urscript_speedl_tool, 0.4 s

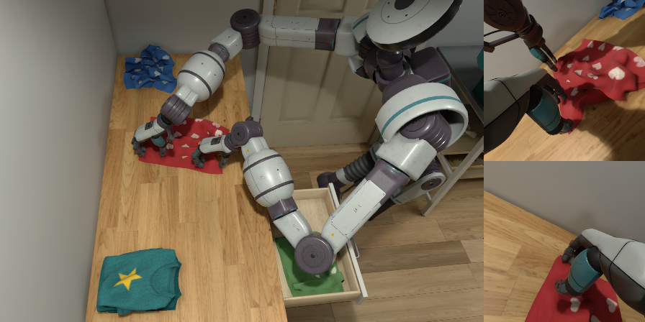R -282 1182 945, 4 100 0, -99 4 11, 52, tips 21 22 153, 30 94 155, 6 95 155. L -51 1182 905, -4 100 0, 99 4 -15, 53, tips 21 -21 153, 30 -95 155, 5 -95 155. Base. Camera 2019, 4 79 61, 100 -5 0

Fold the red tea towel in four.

speedl(in_tool([0.008, -0.003, 0.038, -0.07, 0.01, 0.17]), a=5) # right
rq_move(143) # right
set_thumb([0.000, 0.000, 0.000]) # right
set_index([0.000, 0.000, 0.000]) # right
set_middle([0.000, 0.000, 0.000]) # right
speedl(in_tool([0.007, -0.001, 0.036, -0.07, 0.02, 0.01]), a=5) # left
rq_move(142) # left
set_thumb([0.000, 0.000, 0.000]) # left
set_index([0.000, 0.003, 0.000]) # left
set_middle([0.000, 0.000, 0.000]) # left
set_base([0.000, 0.000, 0.000])
